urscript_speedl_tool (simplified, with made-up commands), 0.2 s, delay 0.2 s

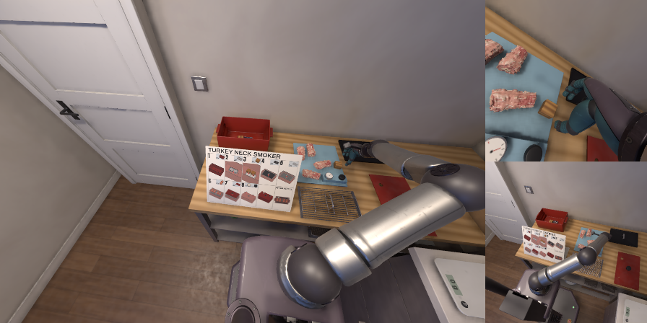R 570 701 548, 0 100 -1, 29 1 96, 56, tips 15 11 125, 24 82 125, 6 82 125, -10 40 66, -21 39 59. Base. Camera 792, 0 80 60, 100 0 0

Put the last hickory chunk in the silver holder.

speedl(in_tool([-0.002, -0.002, 0.099, 0.00, 0.00, 0.00]), a=5)
rq_move(105)
set_thumb([0.000, 0.000, 0.000])
set_index([0.000, 0.000, 0.000])
set_middle([0.000, 0.000, 0.000])
set_ring([0.000, 0.000, 0.000])
set_little([0.000, 0.000, 0.000])
set_base([0.000, 0.000, 0.00])
